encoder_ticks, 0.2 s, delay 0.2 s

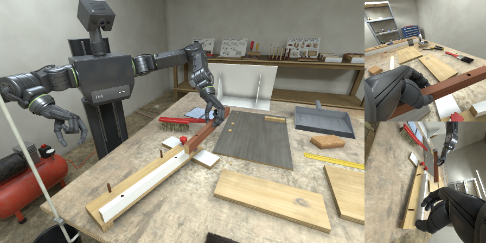R joints 83 73 -71 117 91 -57 -38, 509 -248 182, 44 -14 -89, 30 95 0, 28, tips 12 19 104, 20 60 105, 6 60 105, -8 34 56, -18 33 50. L joints 110 51 -119 96 69 -38 91, 638 209 141, 18 -47 -86, -94 -35 0, 13, tips 11 -26 104, 19 -51 106, 5 -52 105, -9 -35 47, -18 -35 43. Torso joints 599. Base. Camera 1089 -268 476, -72 53 -45, 61 79 -3
2989,2880,1242,3379,3088,1400,1619,28,12,19,104,20,60,105,6,60,105,-8,34,56,-18,33,50,3305,2626,698,3142,2829,1616,3080,13,11,-26,104,19,-51,106,5,-52,105,-9,-35,47,-18,-35,43,599,0,0,2048

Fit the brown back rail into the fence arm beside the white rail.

2990,2880,1243,3379,3090,1399,1619,29,12,19,104,20,61,106,6,60,105,-8,34,55,-18,33,50,3286,2495,735,3198,2724,1549,3275,0,14,-45,98,18,-41,102,4,-45,102,-9,-35,47,-18,-35,43,598,0,0,2048
